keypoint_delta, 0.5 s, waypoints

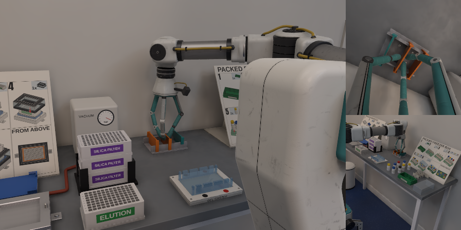R -16 373 932, 0 100 0, -92 0 -40, 13, tips 0 -14 199, 11 6 199, -10 6 199. Camera 413, 1 30 95, 100 -4 0

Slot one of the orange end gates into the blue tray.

R500490500490499496510499504t500520493i476486489m524486490
